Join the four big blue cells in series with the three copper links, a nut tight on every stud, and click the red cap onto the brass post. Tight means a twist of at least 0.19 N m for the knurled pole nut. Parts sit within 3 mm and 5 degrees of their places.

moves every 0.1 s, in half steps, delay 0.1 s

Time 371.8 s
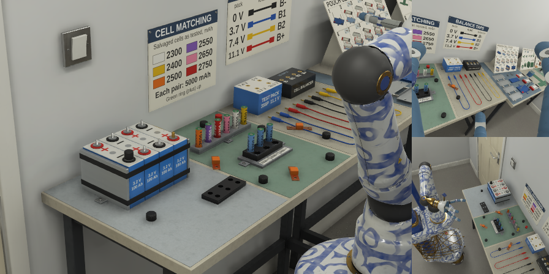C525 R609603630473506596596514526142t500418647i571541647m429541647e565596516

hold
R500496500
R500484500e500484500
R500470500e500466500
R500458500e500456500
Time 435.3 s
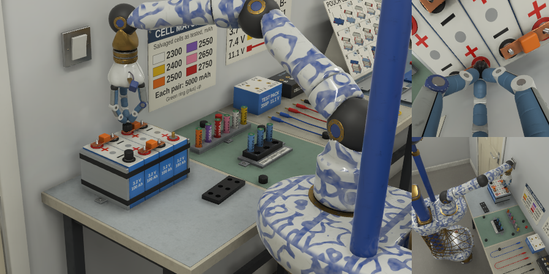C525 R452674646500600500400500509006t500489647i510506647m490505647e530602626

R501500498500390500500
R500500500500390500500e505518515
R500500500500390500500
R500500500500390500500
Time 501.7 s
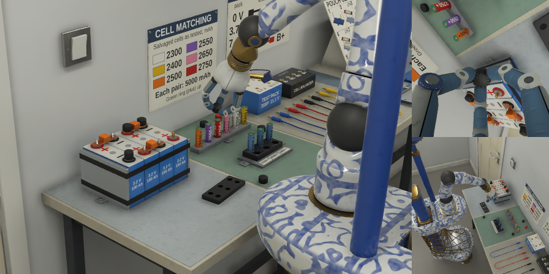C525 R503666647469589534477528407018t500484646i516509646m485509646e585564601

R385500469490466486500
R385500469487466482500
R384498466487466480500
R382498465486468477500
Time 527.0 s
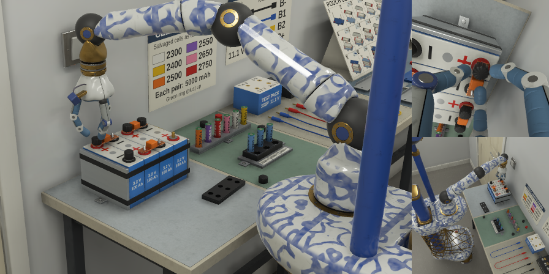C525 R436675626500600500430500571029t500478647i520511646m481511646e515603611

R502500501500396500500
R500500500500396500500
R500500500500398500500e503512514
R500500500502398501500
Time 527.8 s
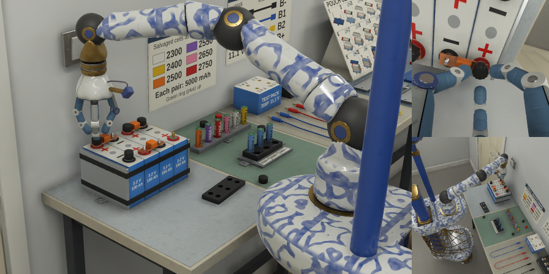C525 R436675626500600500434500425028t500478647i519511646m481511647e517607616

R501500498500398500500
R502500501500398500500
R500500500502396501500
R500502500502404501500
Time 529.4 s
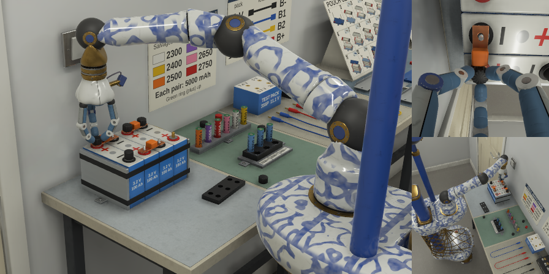C525 R436678626500600500540500408017t500483647i514507646m486509646e517612619

Rt500512493i483491488m519490487
Ri483490488m520489487
Rt500513492i482490487m521489486
Rt500514492i481489486m521488485
R499504502500506500500t500515491i480489485m522488484
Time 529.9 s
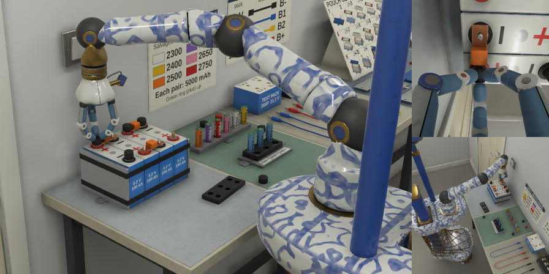C525 R436677626500600500540500408010t500487644i511506644m487506644e517611619

R499504502500544500500i479488484m523488483
R499504502501584498500t500516490i478488483m524487482
R499504502501604498500
R499504502500608500500t500518489i476487481m526486480
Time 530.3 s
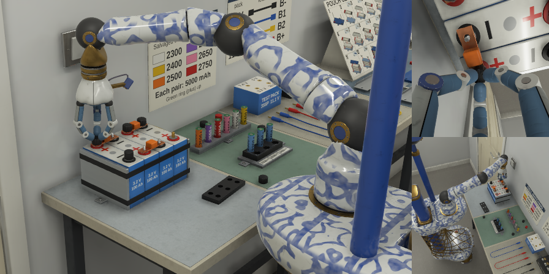C525 R436677625500600500490500401010t500487644i512506644m487507644e517610617

R501504503500610500500e500494496
R501504503500610500500t500519488i475486480m527485479
R501504503498608499500t500520487i474486478m528485477
R502504501498608499500
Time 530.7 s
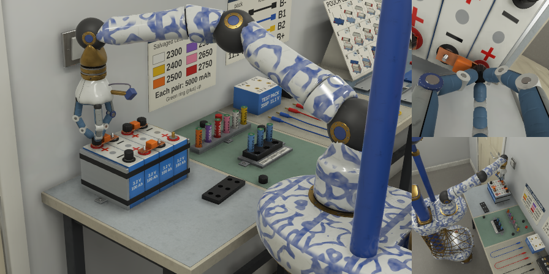C525 R436677625499600500428500431010t500488644i512506644m487507644e517608616

R502504501500610500500
R502504501500606500500
R502504501498590499500e496498495
R502504501498572499500
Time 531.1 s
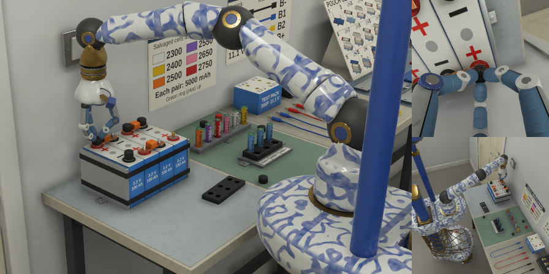C525 R436677626499600500400499508011t500488643i512506644m488507644e516605613

R503504499498566499500
R503504499498562499500
R503504499501546498500
R501504498501530498500
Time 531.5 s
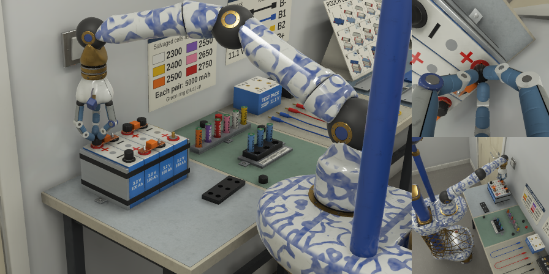C525 R436677626500600500412500548011t500489643i515504644m491511644e516604612

R501504498500524500500
R501504498500522500500
R501504498500522500500
R501504498501522498500
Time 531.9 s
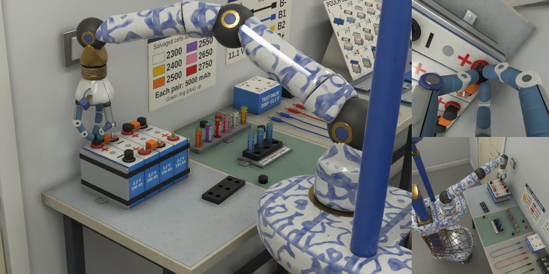C525 R436677626499600500421499561011t500489643i515503644m491512644e516603611

R500504500501522498500
R500500500500494500500
R500500500499486502500
hold
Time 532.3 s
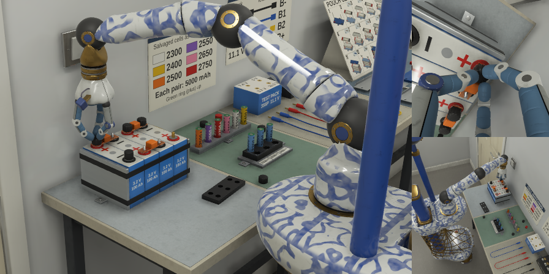C525 R436677626499600500422500562011t500489643i515503644m491512644e515603611

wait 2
Rt500517489i472488479m524482479
Rt500509494i481493488m515487488
Rt500496501i497502498m499497498
Rt500488503i506507502m490502502
Rt500486504i508508503m488503503
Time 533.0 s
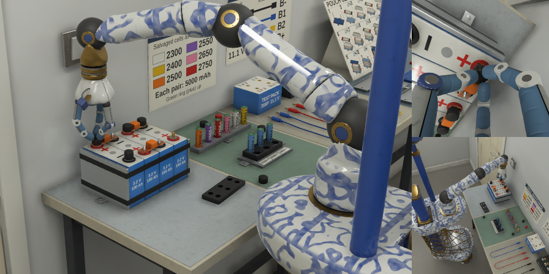C525 R436677626499600500422499562012t500488642i515503644m490511643e516603611

Rt500487504i508509503m489502503
R500500500t500496502i503505502
Rt500501500i500502500m492500502
Rm492500503
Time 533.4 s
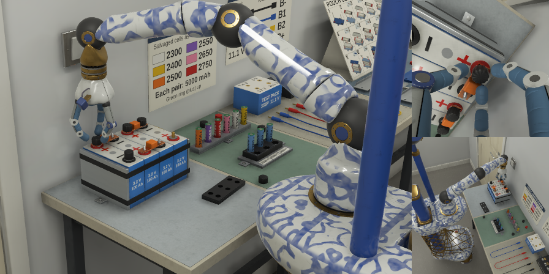C525 R436677626499600500422499562031t500474647i522513647m484512645e516603611

Rm492501503
hold
R500500500t500502500i498499500m498500502
R500492500501500498500t500503499i496497498m503499499
R500486500501490498500t500509496i489493495m511494495
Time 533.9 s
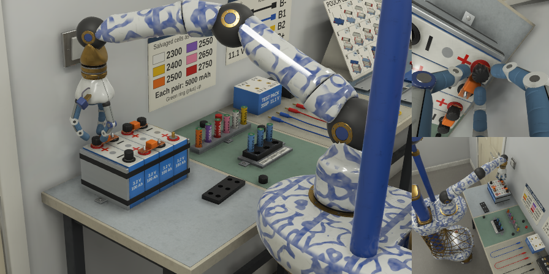C525 R436677626499600500422499562030t500477646i520512646m480511647e516603611

R501488498501456498500t500514495i483490492m518490491
R500494500500424500500t500497502i504502502m497502502
R500500500500410500500t500493504i508505505
R500502500500420500500t500492503m490506505
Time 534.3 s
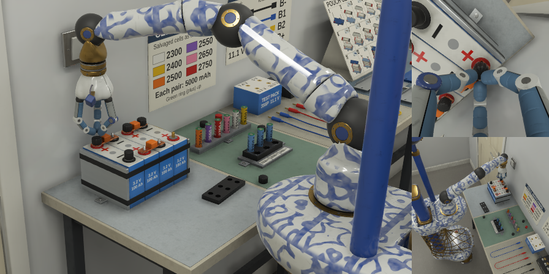C525 R436675626500600500404500528014t500483645i513507643m488507643e516604612

R500500500500454500500
R500504500i501501500
R500512500
R500518500
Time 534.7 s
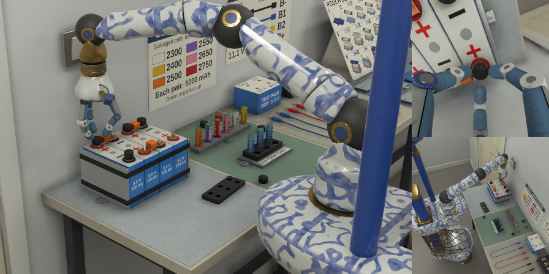C525 R436675626500600500400500499027t500478646i519511647m482510646e516604612

R500512500
hold
hold
Rt500503500i497498500m503499500
Rt500509500i492495500m508496500
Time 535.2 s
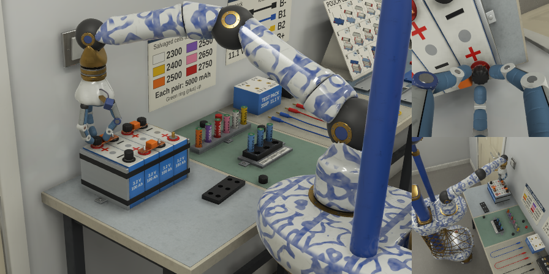C525 R436678626500600500400500499027t500478646i519511646m481510646e516605613

Rt500501499i498499499m502499499
Rt500508496i489493494m512493494
Rt500518489i477486483m524486483
Rt500526484i469482475m532481474
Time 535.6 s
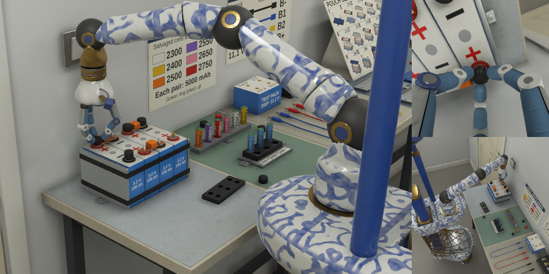C525 R436678626500600500400500500019t500482646i515509646m484509646e516605613

Rt500521488i474485481m527485480
R503504499i474485480m526485479
Rt500518489m527485479
Rt500519488i473484478m528484477
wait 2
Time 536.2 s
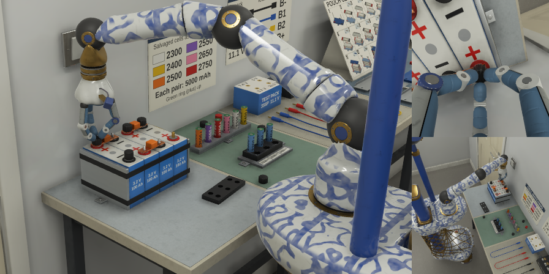C525 R436677626499600500400499500011t500488643i512507644m488507644e516605613

R503508499
R503510499499504497500
R503510499499522497500e498508503
R503510499498540499500
R503512499500546500500
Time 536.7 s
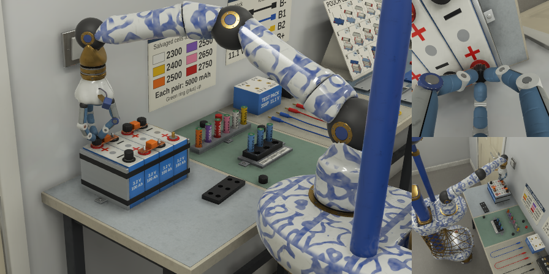C525 R436677626500600500401500511010t500488643i513506644m489507644e516605613

R501512498501546498500
R502512497499548497500
R502512497498546499500
R502512497500534500500
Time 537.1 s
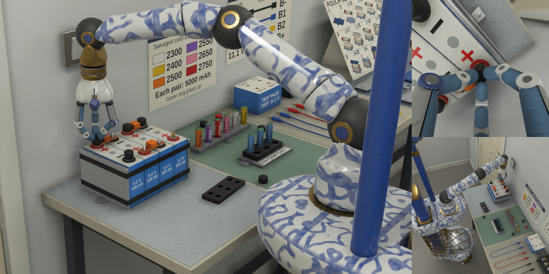C525 R436677626499600500410499543011t500488643i515505644m490509644e515604612

R499512497501522498500
R499512497499518497500
R499512497499518497500
R499512497501518498500
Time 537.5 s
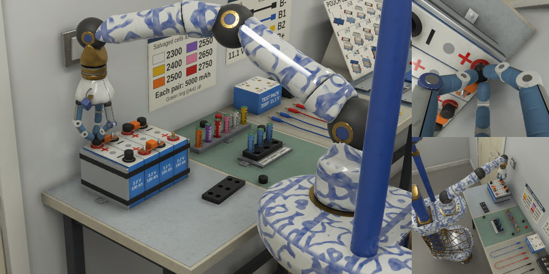C525 R436677626500600500418500557012t500488643i516503644m491511644e515604611

R499512497500516500500
hold
hold
R499506497
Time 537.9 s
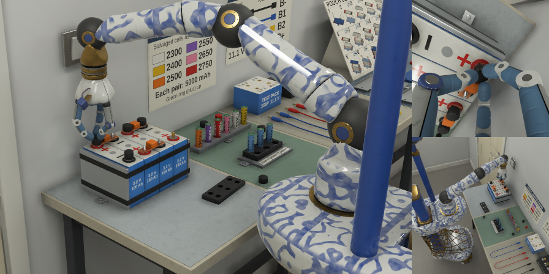C525 R436677626499600500422499563012t500488643i516502644m492512644e515603611

R499502497501502498500m525481478
R499500497t500512493i475493485m518486486
Rt500499500i491502497m502495497
Rt500489503i503509502m490502502
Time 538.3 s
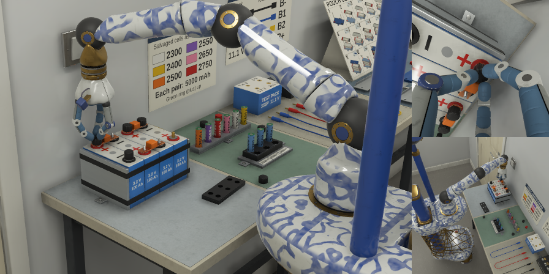C525 R436677626500600500423500563012t500488643i516502644m492512644e515603611

Rt500487504i507508503m488503503
Rt500487504i508510503m487503503
Rt500496502i505505502m491500502
Ri501502500m491500502
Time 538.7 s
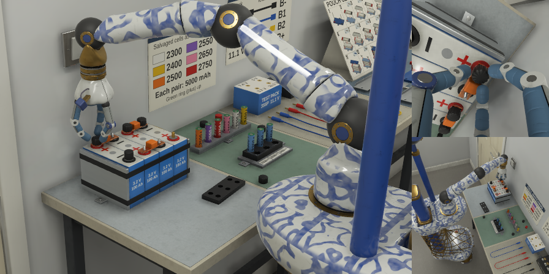C525 R436677626500600500423500563028t500476647i520511646m485513645e515603610

Rt500501500m491500502
R502502501t500501499m492500502
hold
Ri500499500m494501502
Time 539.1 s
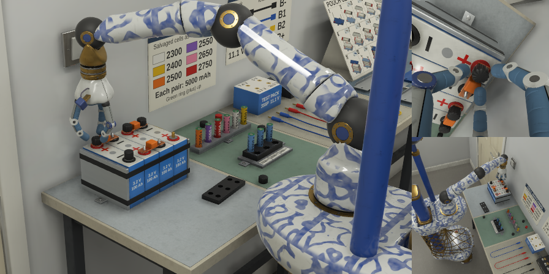C525 R436677626500600501423499564032t500476647i521513647m479511646e515603610

hold
R502500501t500496500i503501500m492504502
R506480502m491504502
R515460502501500503500m493504502
R544452505506494513500i501501500m501501500e570426516
R578458507511488524500m505499499
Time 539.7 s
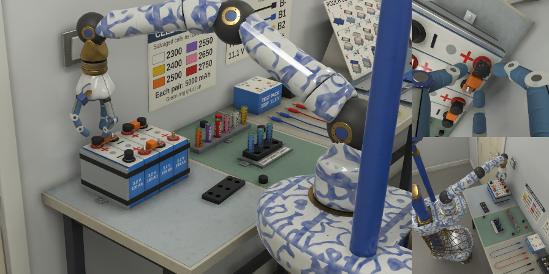C525 R437673626499600501423499564042t500472646i524513647m471515648e517600610

R605472510518484531500
R616488508523482534500
R622502507526478531500
R625508509529476526500
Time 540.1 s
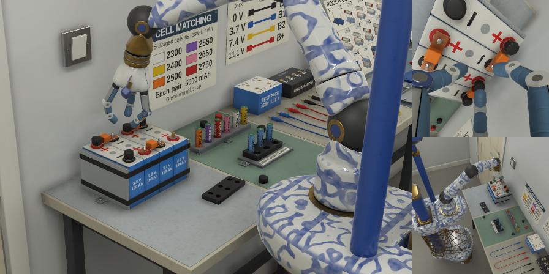C525 R460667629473595515420469551040t500472646i524514647m475514647e552570605

R625512509528476516500
R623514508525476502500
R621514511521476490500
R620512513516478482500
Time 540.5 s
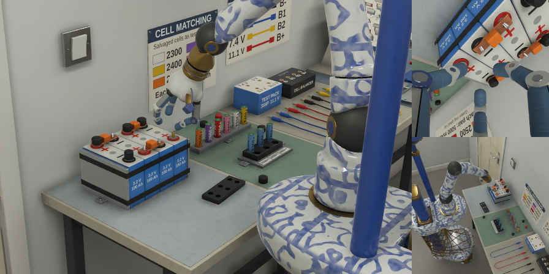C525 R483668631461588527417454530039t500472646i524514647m476514647e566561591

R619510514508478472500
R617512513498476463500
R615520514484476459500
R612526515475476458500
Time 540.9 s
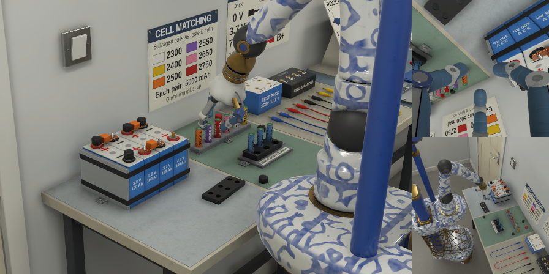C525 R513672635476593526404472510039t500472646i524514647m476514647e574558580

R605542517472478463500
R595558515473480471500
R572572510480484480500
R545580507485488486500
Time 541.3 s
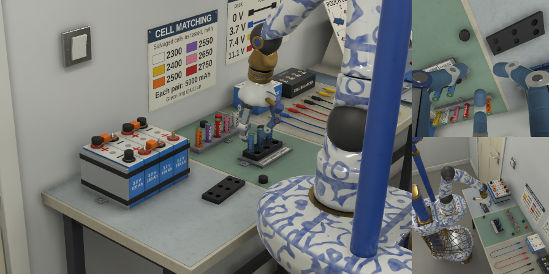C525 R535682637495600505400496497039t500472646i524514647m476514647e582563599

R521574504491492492500
R508562503
R501548498
R499536497
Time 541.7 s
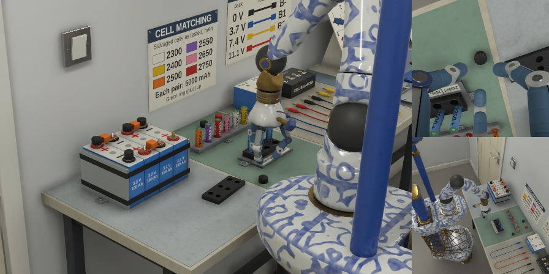C525 R540697638500600500400500492039t500472646i524514647m476514647e581570613

R498520499
hold
R500500500
hold
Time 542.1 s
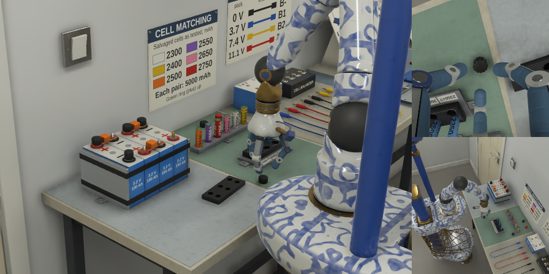C525 R540701638500600500400500493039t500472646i524514647m476514647e580571615

Rt500501500i499499500m502499500
R500514500t500502500i497498499m504498499
R501534498t500501500i499500500m502499500
R501542498t500502499i497498499m504498498
R500536500t500507498i491495497m509495497
